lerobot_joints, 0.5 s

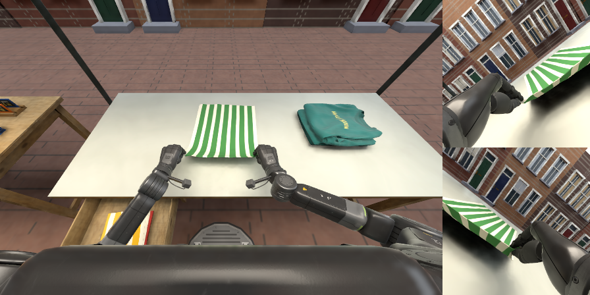R joints 18 49 -62 119 -36 -53 86, 435 -160 882, 58 8 -81, 80 11 59, 0, tips 12 43 124, 22 48 125, 3 52 126, -12 47 122, -28 49 109. L joints -10 26 -19 120 -18 -33 39, 436 178 883, 58 -8 -81, -80 12 -59, 0, tips 14 -48 123, 23 -51 126, 4 -48 126, -13 -47 122, -27 -49 110. Torso joints 364. Base. Head 0 54. Camera 64 -1 1446, 59 0 -81, 0 -100 0
{"right_j1.pos": 17.7, "right_j2.pos": 49.0, "right_j3.pos": -61.7, "right_j4.pos": 119.5, "right_j5.pos": -36.4, "right_j6.pos": -53.4, "right_j7.pos": 86.2, "right_grip.pos": 0, "right_thumb_x.pos": 12.2, "right_thumb_y.pos": 43.4, "right_thumb_z.pos": 123.6, "right_index_x.pos": 22.3, "right_index_y.pos": 48.0, "right_index_z.pos": 125.0, "right_middle_x.pos": 3.1, "right_middle_y.pos": 51.7, "right_middle_z.pos": 126.4, "right_ring_x.pos": -12.5, "right_ring_y.pos": 46.6, "right_ring_z.pos": 121.9, "right_little_x.pos": -27.9, "right_little_y.pos": 49.4, "right_little_z.pos": 109.3, "left_j1.pos": -10.5, "left_j2.pos": 25.8, "left_j3.pos": -19.4, "left_j4.pos": 119.6, "left_j5.pos": -17.8, "left_j6.pos": -33.3, "left_j7.pos": 39.4, "left_grip.pos": 0, "left_thumb_x.pos": 14.2, "left_thumb_y.pos": -47.7, "left_thumb_z.pos": 123.3, "left_index_x.pos": 23.4, "left_index_y.pos": -51.1, "left_index_z.pos": 126.0, "left_middle_x.pos": 4.0, "left_middle_y.pos": -48.1, "left_middle_z.pos": 126.1, "left_ring_x.pos": -12.8, "left_ring_y.pos": -47.3, "left_ring_z.pos": 121.8, "left_little_x.pos": -27.2, "left_little_y.pos": -49.0, "left_little_z.pos": 109.6, "t1.pos": 363.8, "forward.pos": 0.0, "left.pos": 0.0, "turn_left.pos": 0.0, "pan.pos": 0.1, "tilt.pos": 54.0}

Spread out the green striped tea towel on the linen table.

{"right_j1.pos": 18.4, "right_j2.pos": 48.7, "right_j3.pos": -61.7, "right_j4.pos": 118.6, "right_j5.pos": -35.7, "right_j6.pos": -52.9, "right_j7.pos": 86.0, "right_grip.pos": 0, "right_thumb_x.pos": 18.5, "right_thumb_y.pos": 72.8, "right_thumb_z.pos": 108.6, "right_index_x.pos": 18.4, "right_index_y.pos": 30.3, "right_index_z.pos": 116.7, "right_middle_x.pos": 4.8, "right_middle_y.pos": 39.7, "right_middle_z.pos": 120.4, "right_ring_x.pos": -12.5, "right_ring_y.pos": 46.6, "right_ring_z.pos": 121.9, "right_little_x.pos": -27.8, "right_little_y.pos": 50.2, "right_little_z.pos": 109.3, "left_j1.pos": -9.5, "left_j2.pos": 25.8, "left_j3.pos": -19.7, "left_j4.pos": 118.7, "left_j5.pos": -17.3, "left_j6.pos": -33.4, "left_j7.pos": 39.3, "left_grip.pos": 0, "left_thumb_x.pos": 16.8, "left_thumb_y.pos": -58.6, "left_thumb_z.pos": 118.6, "left_index_x.pos": 20.2, "left_index_y.pos": -38.8, "left_index_z.pos": 121.3, "left_middle_x.pos": 4.6, "left_middle_y.pos": -42.7, "left_middle_z.pos": 123.3, "left_ring_x.pos": -12.8, "left_ring_y.pos": -47.5, "left_ring_z.pos": 121.8, "left_little_x.pos": -27.3, "left_little_y.pos": -49.3, "left_little_z.pos": 109.6, "t1.pos": 363.9, "forward.pos": -78.3, "left.pos": -0.2, "turn_left.pos": 0.0, "pan.pos": 0.0, "tilt.pos": 53.9}
